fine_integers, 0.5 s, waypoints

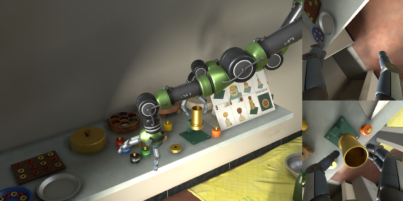R 580 -67 158, -26 -3 -97, -96 -11 26, 66, tips 0 -42 145, 12 41 147, -12 41 147. L 732 484 240, 48 0 -88, -88 0 -48, 126, tips 0 75 145, 12 -74 147, -12 -74 147. Base. Camera 392 1576 1061, 22 -86 -45, -97 -23 -4
57977,-6702,15760,21918,-19496,-2530,6560,0,-4166,14546,1151,4108,14668,-1152,4099,14675,73243,48368,24025,-19443,19440,-4956,12610,0,7517,14543,1152,-7409,14653,-1152,-7409,14653,0,0,0

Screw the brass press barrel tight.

57917,-6782,15628,21887,-19516,-2552,5356,0,-3010,14400,1151,3206,14570,-1151,3205,14577,73257,48377,24021,-19435,19434,-4963,12610,0,7519,14542,1152,-7410,14652,-1152,-7410,14652,-4,5,4
